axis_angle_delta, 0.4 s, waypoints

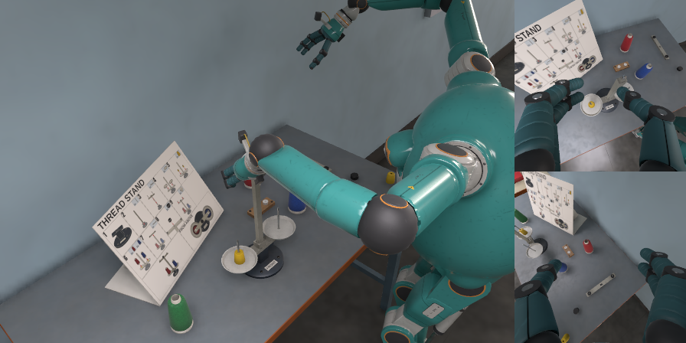R 541 -293 434, 57 43 -70, 60 -80 0, 114, tips 0 -66 146, 12 65 147, -12 65 146. L 484 303 377, 50 -44 -74, -67 -75 -1, 48, tips 0 33 146, 12 -32 147, -12 -32 146. Base. Camera 31 1092 1088, 37 -70 -61, -90 -43 -5

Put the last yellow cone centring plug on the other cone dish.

right position: 0.0 0.0 0.0; gripper: 11.4; thumb: 0.0 -0.1 0.0; index: 0.0 0.0 0.0; middle: 0.0 0.0 0.0
left position: -4.9 -11.4 7.2; rotation: 0.00 0.03 -1.00 11.1; gripper: 4.7; thumb: 0.0 0.0 0.0; index: 0.0 0.0 0.0; middle: 0.0 0.0 0.0
